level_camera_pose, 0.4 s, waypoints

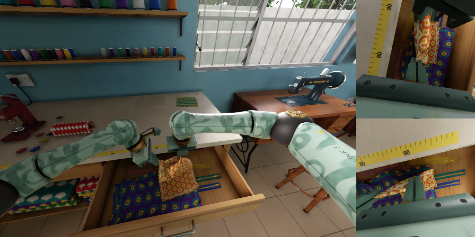R 10 439 342, -3 98 18, 99 0 17, 2. L -93 445 310, 42 91 8, 18 0 -98, 2. Base. Head -10 35. Camera 587, 0 57 82, 100 0 0
R503610336497598518599500517002 L477611328542591508518500402002 B500500500 E500500

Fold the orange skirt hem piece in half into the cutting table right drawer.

R501608343497598518599499517002 L475609335542590508518500402000 E499500
